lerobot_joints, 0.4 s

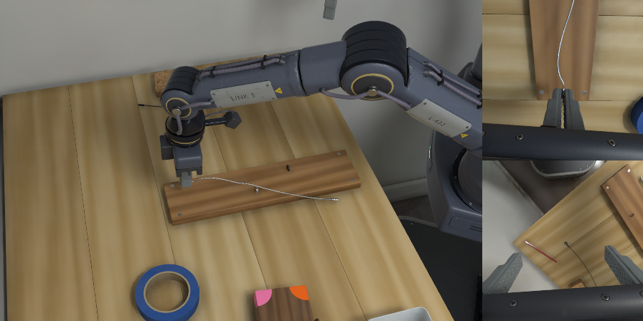R joints -28 28 8 79 -20 85 39, 444 -36 303, 0 0 -100, 0 100 0, 110. L joints 6 54 -9 57 -14 65 24, 624 335 79, 3 2 -100, -50 87 0, 3. Torso joints 498. Camera 311 1008 979, 19 -63 -75, -95 -32 3
{"right_j1.pos": -28.1, "right_j2.pos": 28.2, "right_j3.pos": 7.7, "right_j4.pos": 79.5, "right_j5.pos": -20.0, "right_j6.pos": 85.0, "right_j7.pos": 39.2, "right_grip.pos": 100, "left_j1.pos": 6.1, "left_j2.pos": 53.6, "left_j3.pos": -9.4, "left_j4.pos": 56.7, "left_j5.pos": -14.1, "left_j6.pos": 64.6, "left_j7.pos": 23.5, "left_grip.pos": 3, "t1.pos": 498.1}

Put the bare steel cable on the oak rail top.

{"right_j1.pos": -28.1, "right_j2.pos": 28.2, "right_j3.pos": 7.7, "right_j4.pos": 79.5, "right_j5.pos": -20.0, "right_j6.pos": 85.0, "right_j7.pos": 39.2, "right_grip.pos": 100, "left_j1.pos": 0.9, "left_j2.pos": 44.0, "left_j3.pos": -10.8, "left_j4.pos": 57.6, "left_j5.pos": -15.5, "left_j6.pos": 71.0, "left_j7.pos": 25.5, "left_grip.pos": 0, "t1.pos": 498.1}
